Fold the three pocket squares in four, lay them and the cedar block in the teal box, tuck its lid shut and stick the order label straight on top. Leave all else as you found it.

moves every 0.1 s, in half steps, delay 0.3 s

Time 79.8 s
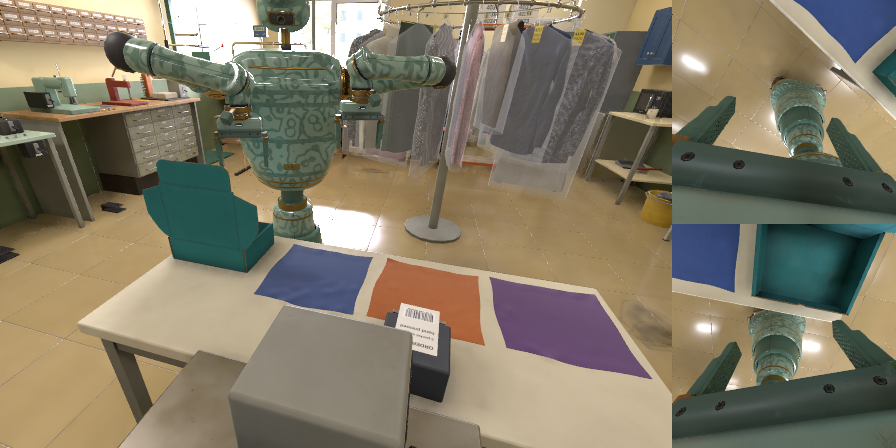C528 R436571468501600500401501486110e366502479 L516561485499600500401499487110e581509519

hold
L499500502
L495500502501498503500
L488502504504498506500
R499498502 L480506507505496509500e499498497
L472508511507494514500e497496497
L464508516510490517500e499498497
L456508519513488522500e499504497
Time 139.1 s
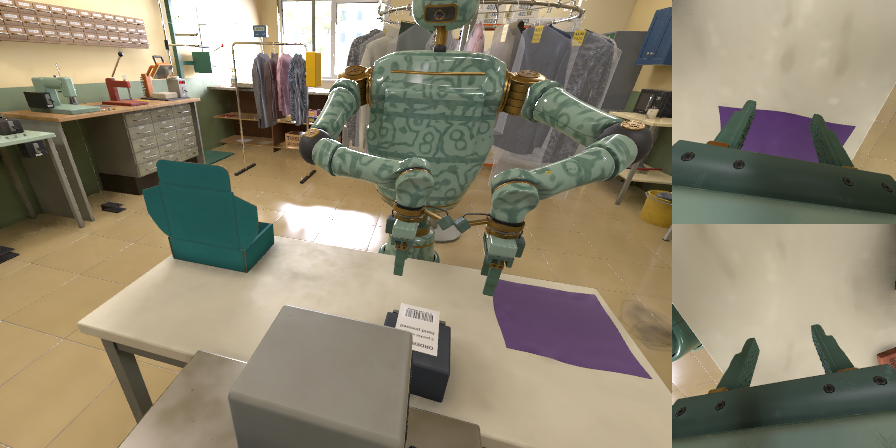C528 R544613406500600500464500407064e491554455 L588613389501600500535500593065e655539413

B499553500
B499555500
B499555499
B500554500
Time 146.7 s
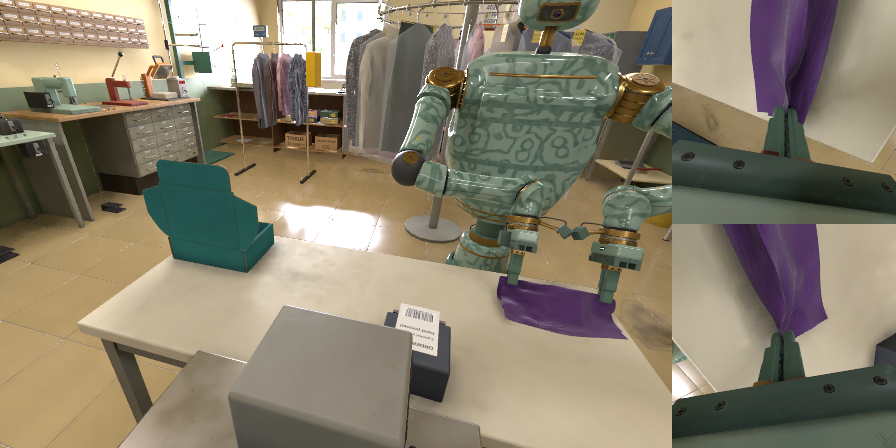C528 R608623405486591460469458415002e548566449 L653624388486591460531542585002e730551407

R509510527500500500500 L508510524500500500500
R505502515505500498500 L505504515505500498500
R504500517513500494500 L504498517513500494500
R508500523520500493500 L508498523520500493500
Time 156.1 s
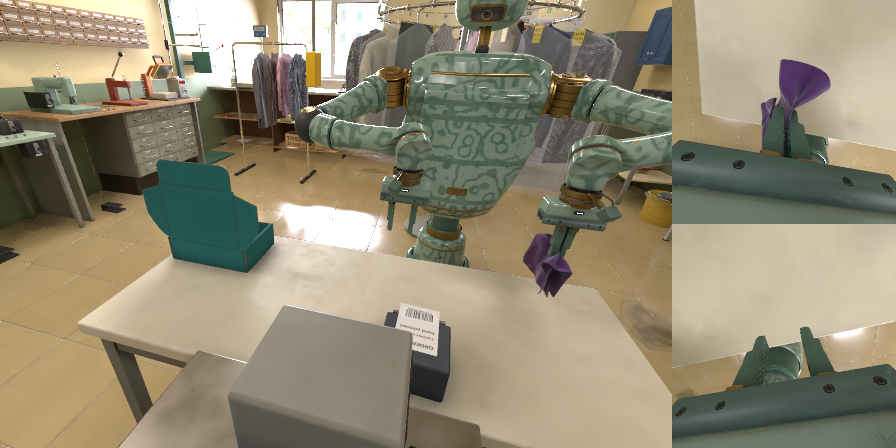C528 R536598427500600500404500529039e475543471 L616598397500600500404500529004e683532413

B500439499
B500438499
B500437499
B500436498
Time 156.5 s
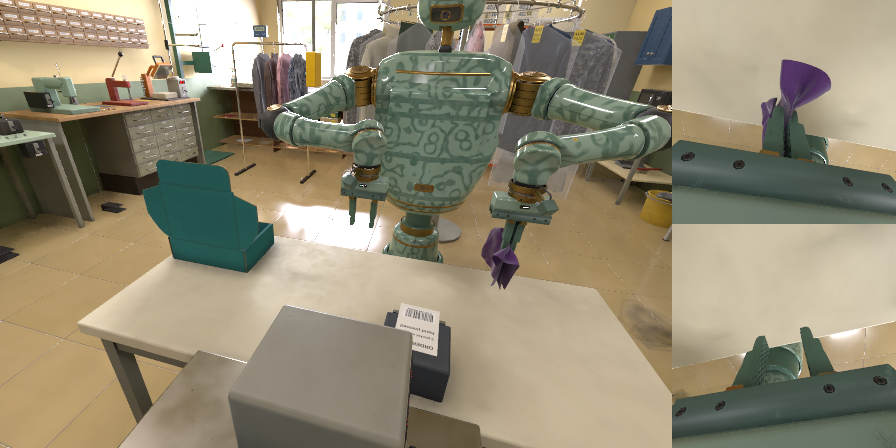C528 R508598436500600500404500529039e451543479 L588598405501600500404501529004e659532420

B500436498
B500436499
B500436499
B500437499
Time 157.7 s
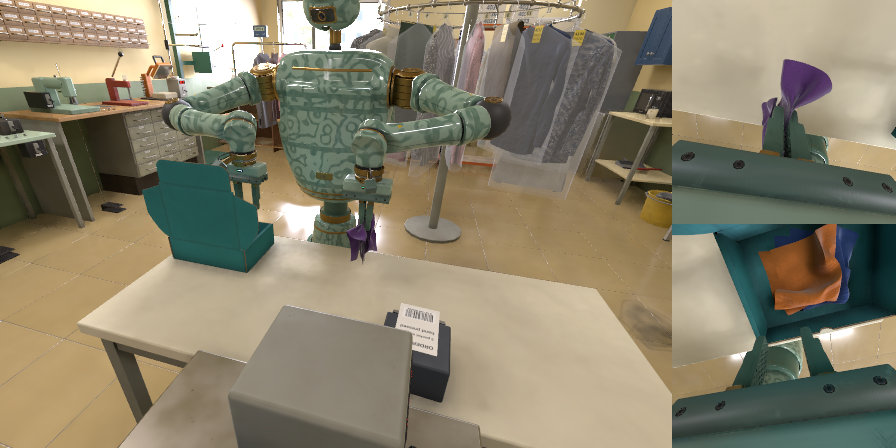C528 R433598459500600500405500530039e373543503 L513598427501600500405501530004e580532442

B501454499
B500458499
B500462499
B500465499
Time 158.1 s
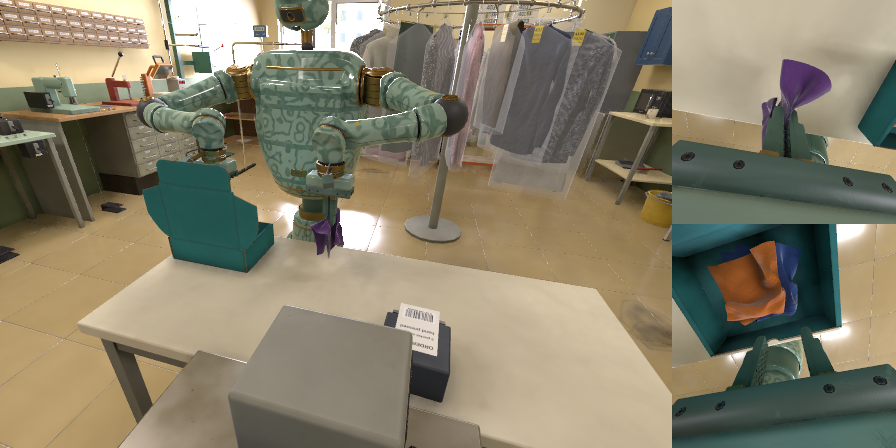C528 R409598466500600500405500531039e352543510 L489598434501600500405501531004e560532448

B500468500
B500472500
B500477499
B500481499
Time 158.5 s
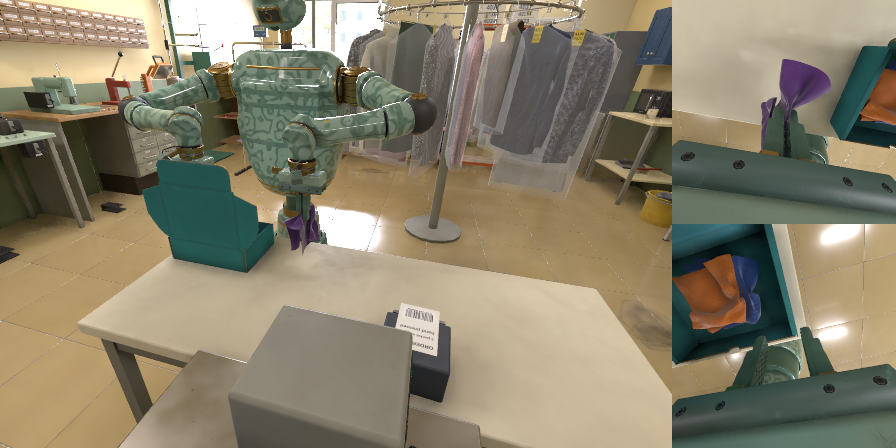C528 R394598471500600500405500531039e338543515 L474598439501600500405501531004e545532453

B500485500
B500490500
B500494500
hold
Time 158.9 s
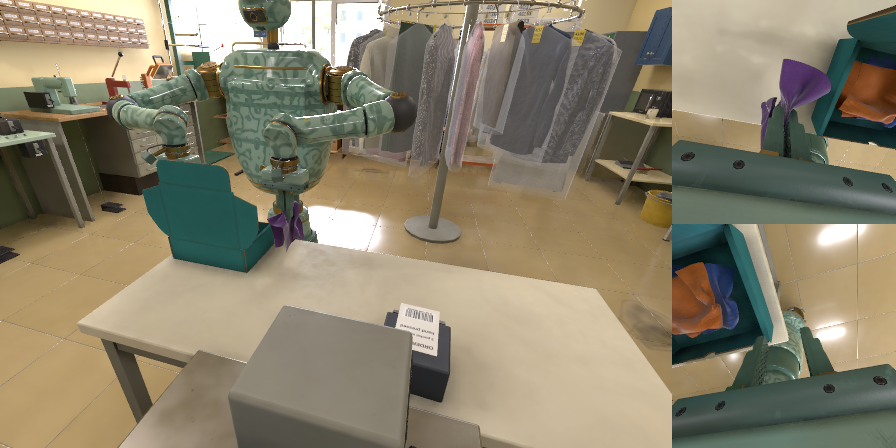C528 R386598474500600500405500531039e329543518 L466598441501600500405501531004e536532455

hold
hold
hold
hold
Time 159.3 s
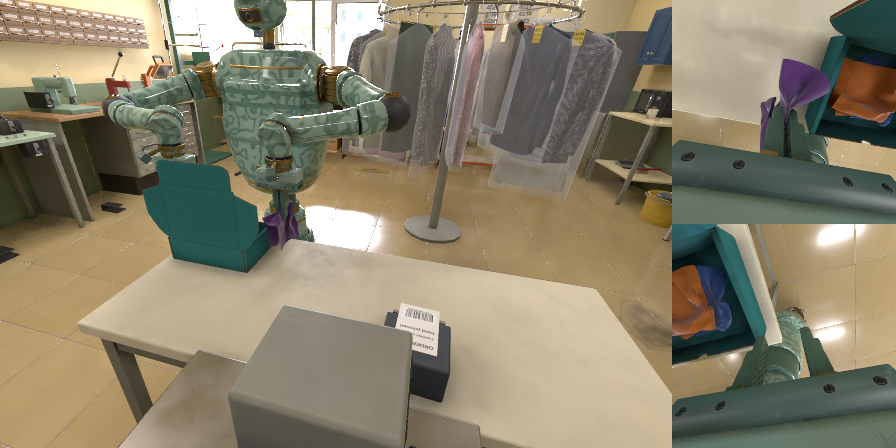C528 R384598474500600500405500531039e328543518 L464598442501600500405501531004e535532456

hold
hold
hold
hold
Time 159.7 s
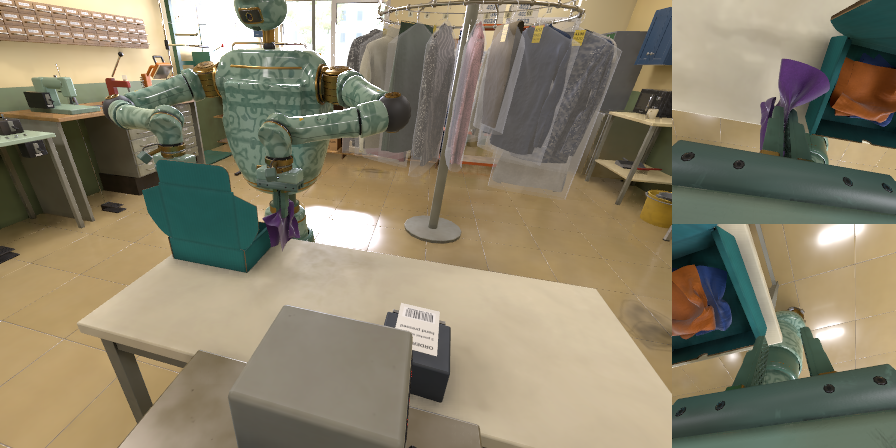C528 R384598474500600500405500531039e328543518 L464598442501600500405501531004e535532456

hold
hold
R522502487499500497497
R547504473498498495490
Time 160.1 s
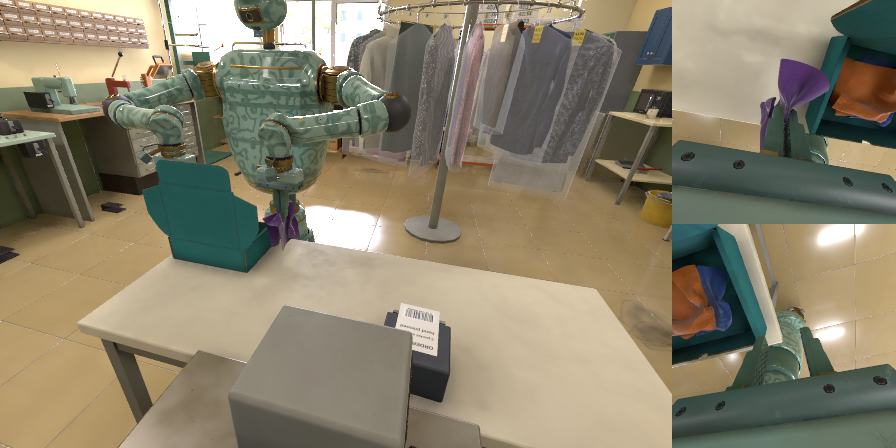C528 R384598474500600500405500531039e328543518 L464598442501600500405501531004e535532456

R570506459497498492500
R584508451497498490493
R589508449497498490500
R589510449496498490494
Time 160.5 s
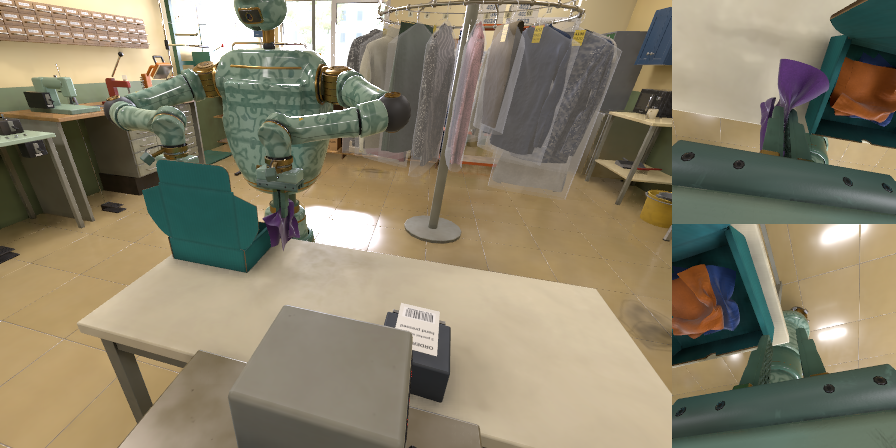C528 R391599470502600499405502530029e334544512 L464598442501600500405501531004e535532456

R589516449494498489500e570530463
R584526450496498490500e576536470
R575544452
R564562459
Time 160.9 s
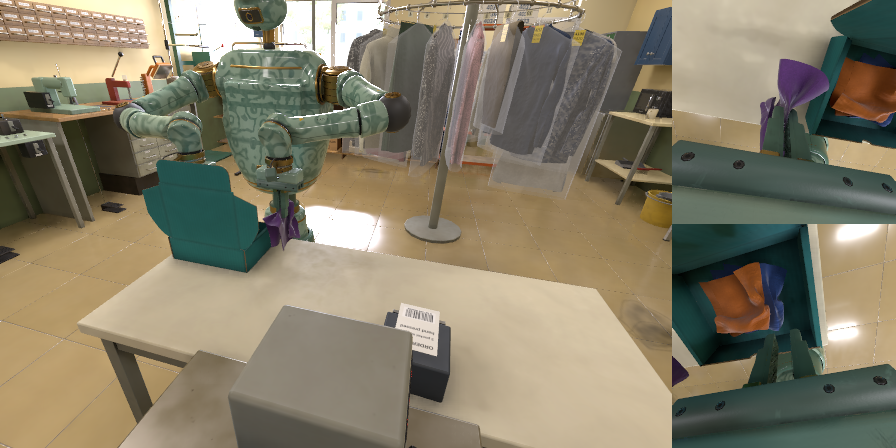C528 R410601459510599498405510529016e349549502 L464598442501600500405501531004e535532456

R553576465
R541580471
R529570481
R516554493
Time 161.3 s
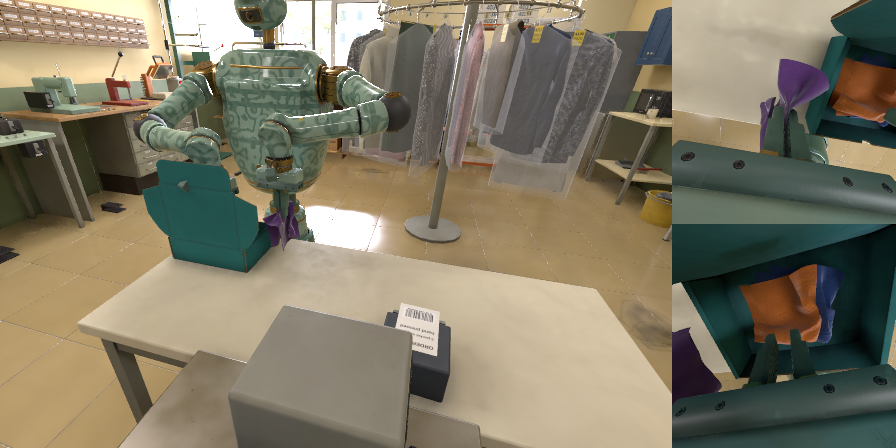C528 R425612449513599497405513528016e366556497 L464598442501600500405501531004e535531456

R508528507
R506508522
R506500533
R510498540
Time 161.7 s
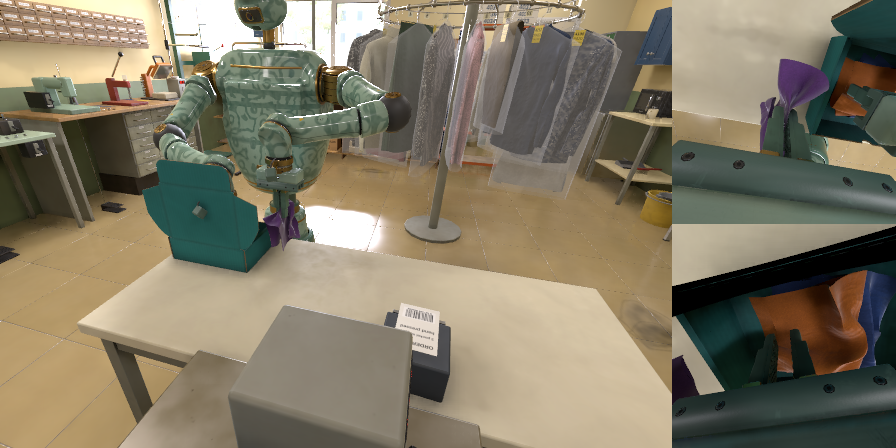C528 R431626446513599497405514528016e373562498 L464598442501600500405501531004e535531456

R512498541
R514496542
R513496544500500500500
R510490540
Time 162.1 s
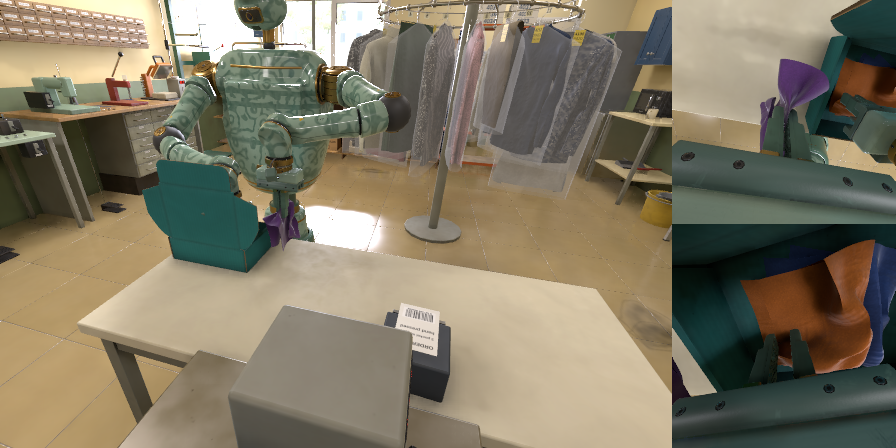C528 R433626454513599496405514528016e370563500 L464598442501600500405501531004e535531456

R500470526
R489448511
R473426504
R457416505500500500504
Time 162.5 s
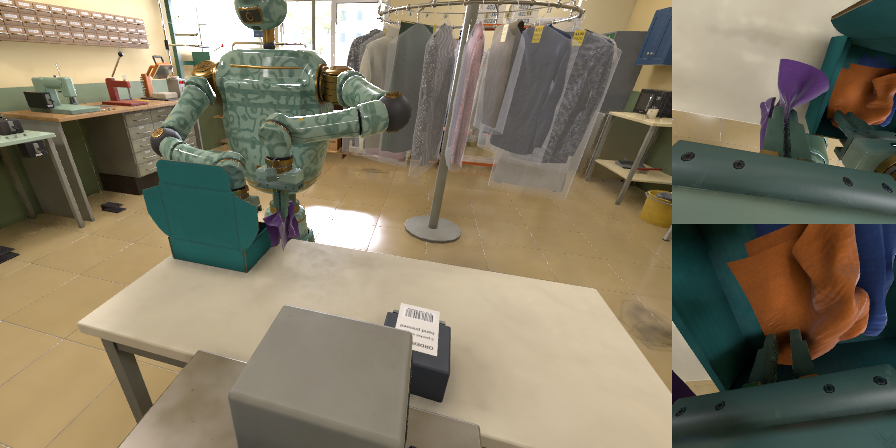C528 R435624461513599496405514528016e366563501 L464598442501600500405501531004e535531456

R435430511500500496500
R416452516500500494504
R403466517499500491500
R398474518499500491504
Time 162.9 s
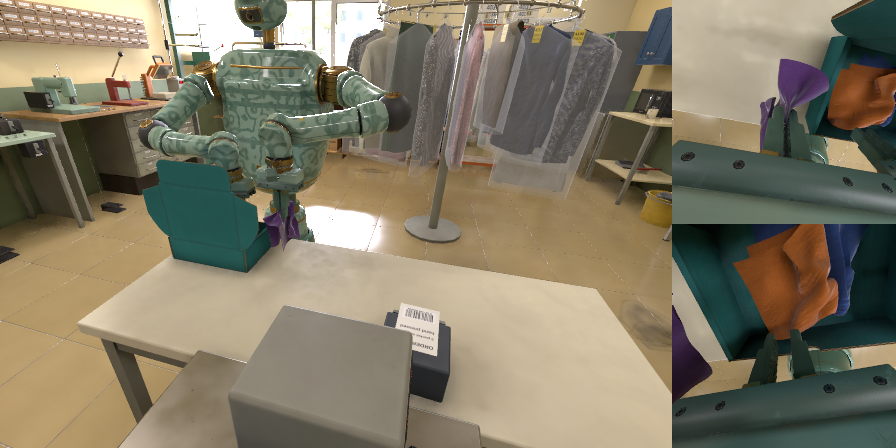C528 R426607463514599495405515528020e355555501 L464598442500600500405500531004e535531456

R398478518500500494500e420492567
R405480518500500494500
R421484516500500496500
R442488511500500496500
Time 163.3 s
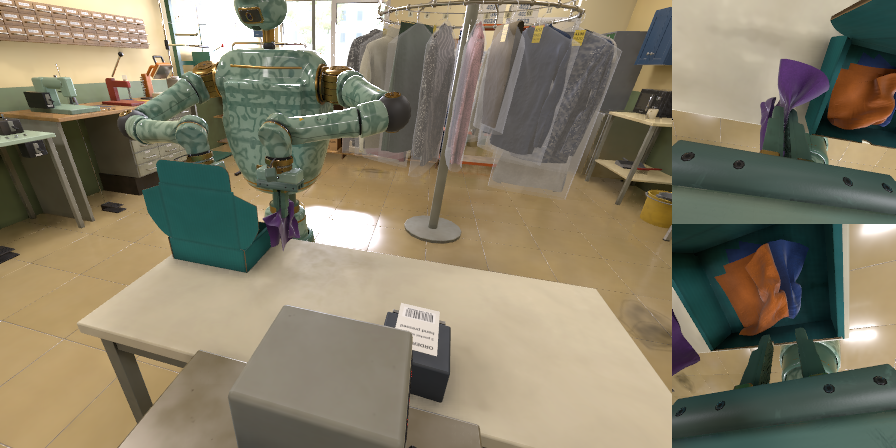C528 R407601466520598494406521528028e336552514 L464598442501600500405501531004e535531456

R470494505
hold
R500498500
R500498500
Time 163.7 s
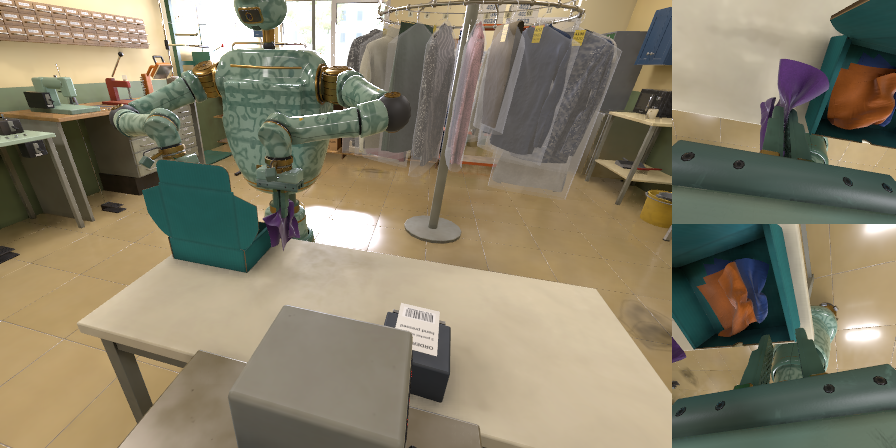C528 R392598470524597493407525527028e327550523 L464598442501600500405501531004e535531456

hold
hold
hold
hold
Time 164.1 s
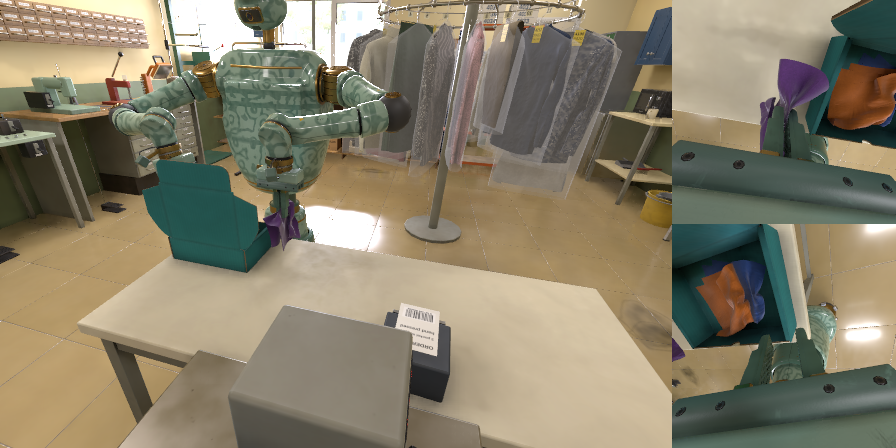C528 R392598470523597493407524527028e327550523 L464598442501600500405501531004e535531456

R498498499
hold
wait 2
R487494501492490499503 L482504497497498501500
R470488499486478497504 L464510492493496502500
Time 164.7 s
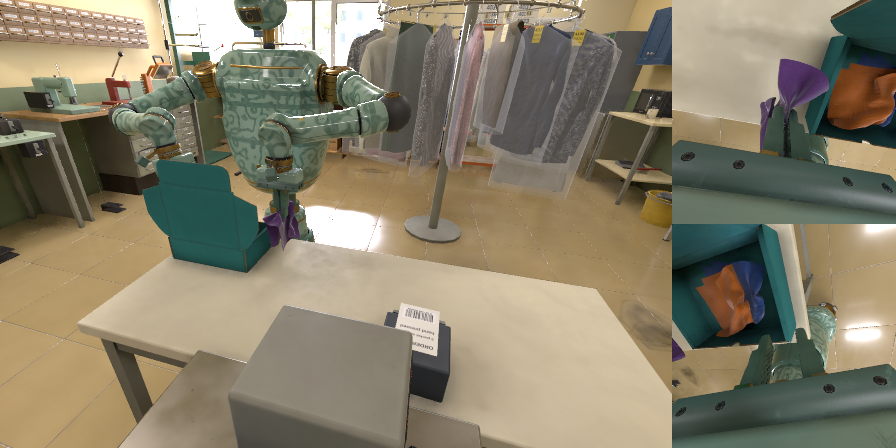C528 R391598469523597493407524527028e327549523 L464598442501600500405501531004e535531456

R456482498481466493500 L448518495492496503500
R449480497478460491500 L439524497
R448478496475458492500 L435528502497500501500
R445476498475458492503 L437530507496500499500
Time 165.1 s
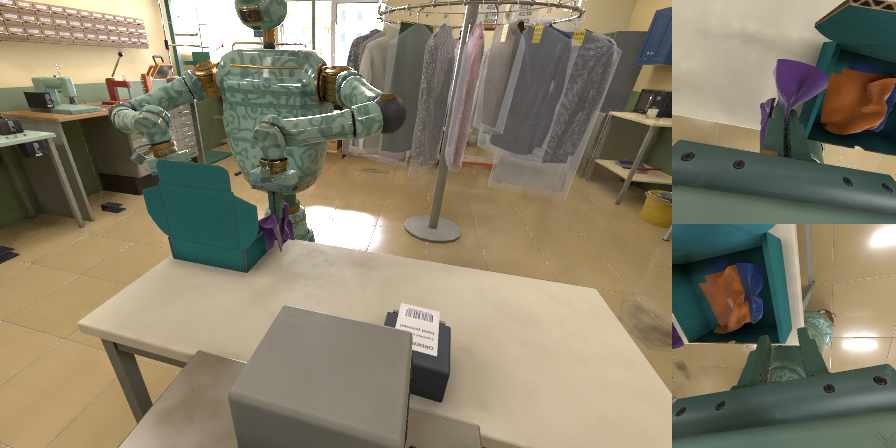C528 R386596469527596488405528511032e324549529 L457600441499600496404500529004e529533454

R445476498475456492500 L436528509497500497500
R445476498473456492500 L437526512497500492500
R445478498473456492500 L441530509495500485500
R445478498474458494500 L446536507494500478500
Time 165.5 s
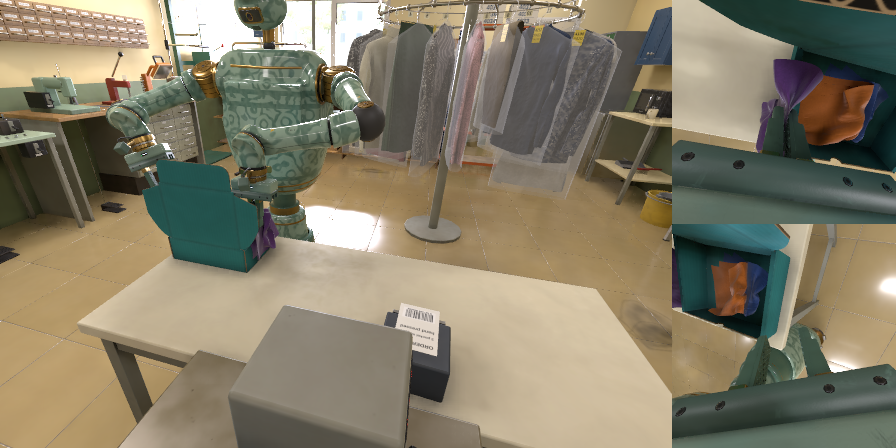C528 R374591468537591481409532475035e318548541 L443607442501600495404502528004e515538451

R447476498474458494500 L449538510492500476500
R447474498473456492504 L447536514494500478500
R446476500473456492500 L445532515493500480500
R448478501475458492500 L445528515494500483500
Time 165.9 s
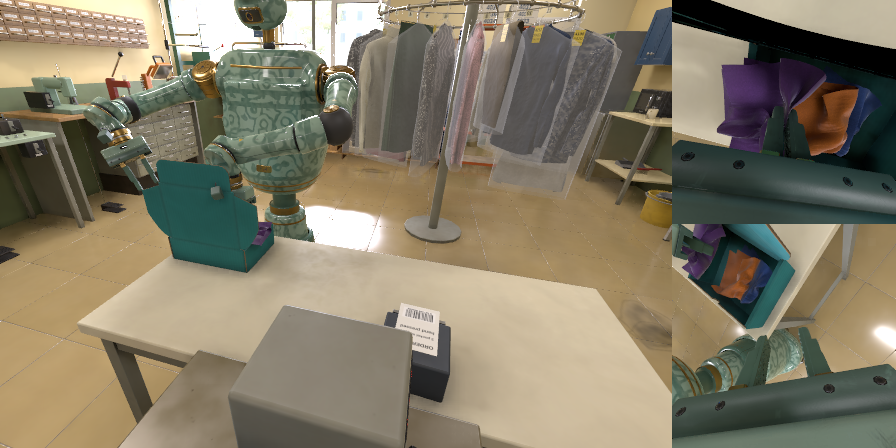C528 R362585468548585477424528442035e315546549 L431614444515598490406518528004e493540451

R459482501481466495500 L454520514496500490500
R471486502484474496500 L466512510498500495518
R487492501 L481504505
R497498501497496501500 L490496504499502502500
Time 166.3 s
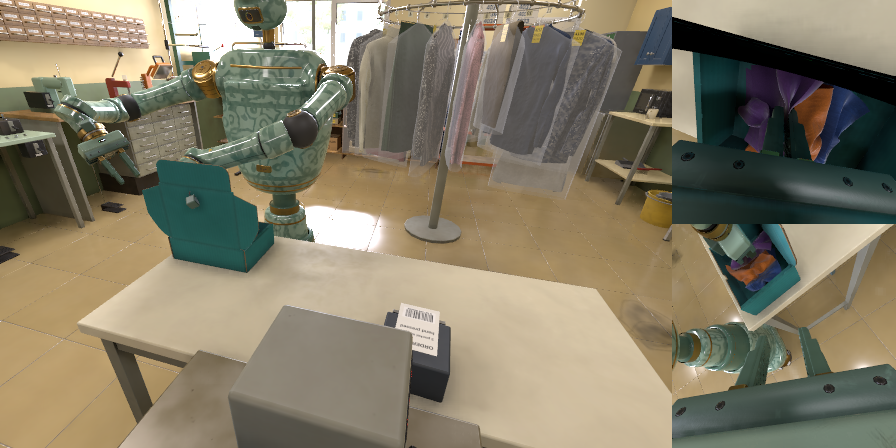C528 R350580468560577480448519417038e315545551 L419621447528595487409531527006e474544458

L487488506501502509500
L478484506504500517500
L472484506506500522500
L468490509507500526500
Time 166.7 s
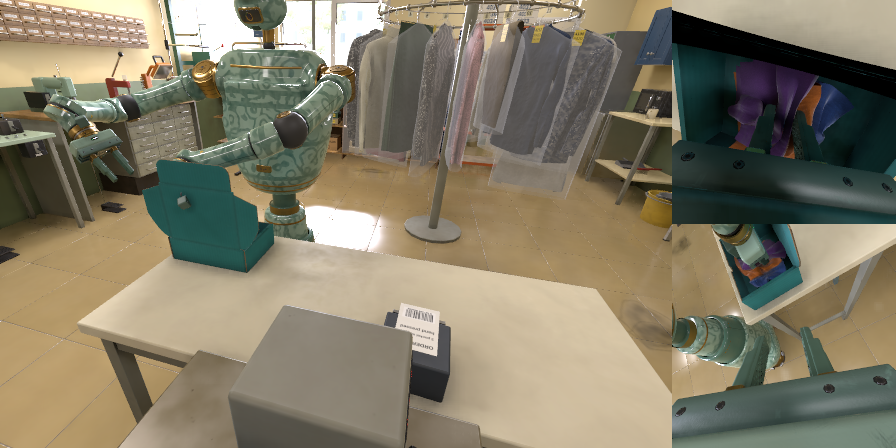C528 R349580468561577480452516414039e315545550 L415620448525596487408527527022e471544459

L468498511509500532500
L472494511509500532500
L500456506505500519500
L532418502502500507506
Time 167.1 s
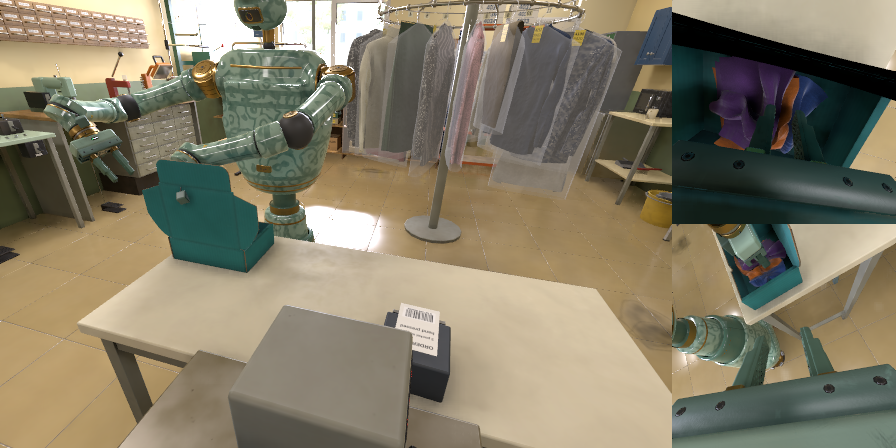C528 R349580468561577480451516414039e315545550 L409618450508599492405509528022e476545457

L564420495499498502500
L591442487497496501506
L609470481497496501500
L615486477497496501506
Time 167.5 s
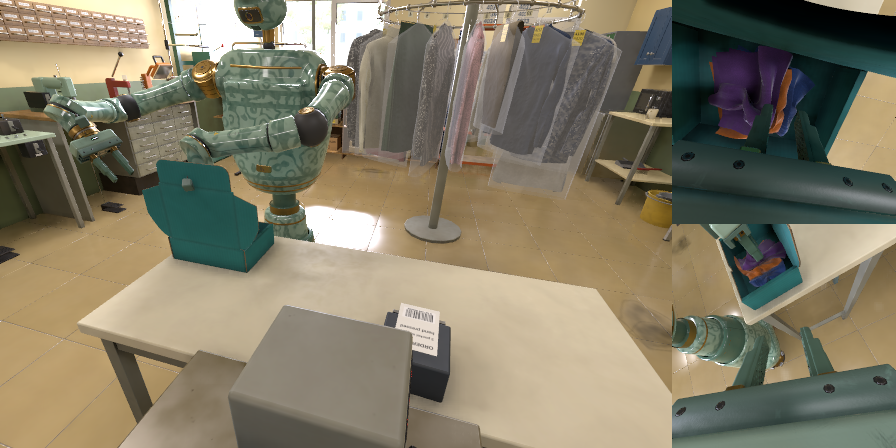C528 R349580468561577480451516414039e315545550 L414605450498600494404500528028e488539452

L615494475496496500500
L615494475496496499506
L617496477496496499500
R500498500 L615496475496496500508
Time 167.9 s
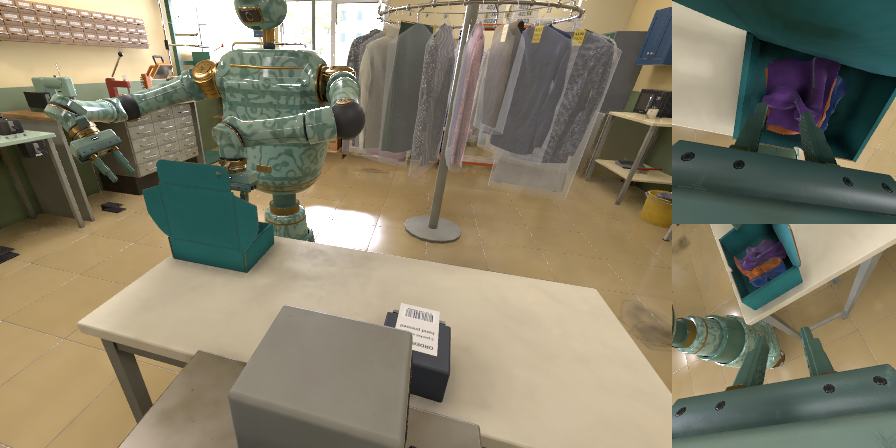C528 R349580468561577480451516414039e315545550 L441601444496599490403499525046e512535450

L611498464493494502500
L605500451490494503512
L598502438486492503500
L588504425481492505514
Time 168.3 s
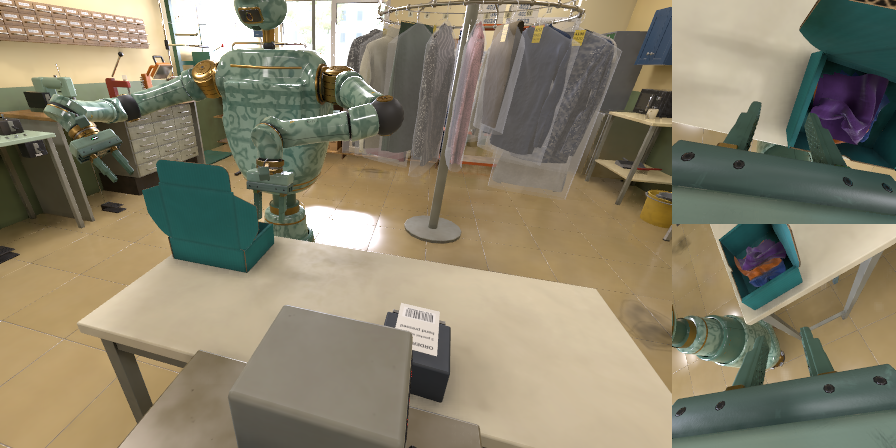C528 R349580468561577480451516414039e315545550 L465600437495599486402498521065e536533456

L578508412477490508500
L569510402476490508508
L552514396480492503500
L537516390486494499508
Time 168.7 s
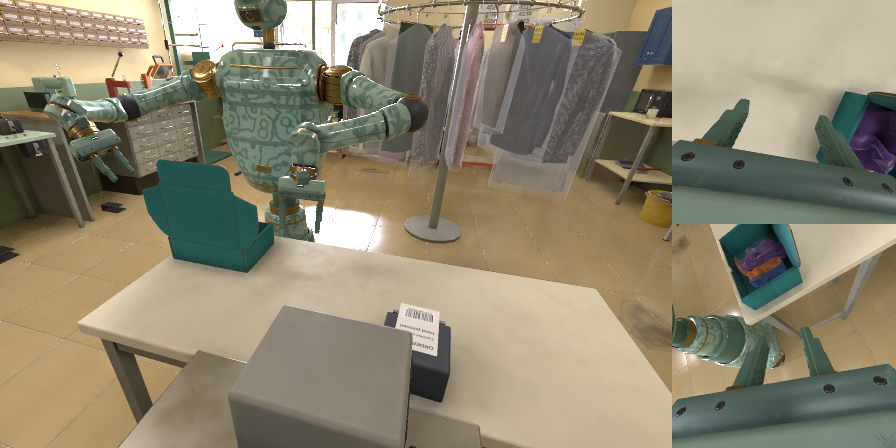C528 R349580468561577480451516414039e315545550 L481601422492596474401496516080e551533466

L525520387487494495500
L516526388487494495500
L510550403489494496500
L505570422
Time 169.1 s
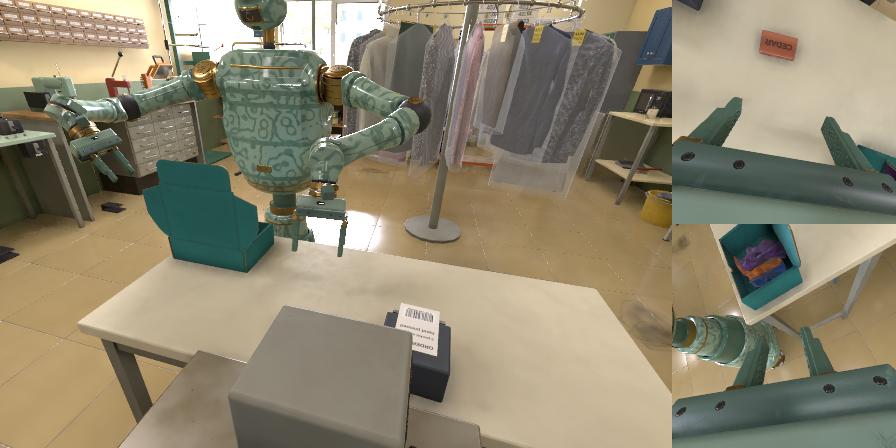C528 R349580468561577480451516414039e315545550 L490606396494592462401498511096e549536465

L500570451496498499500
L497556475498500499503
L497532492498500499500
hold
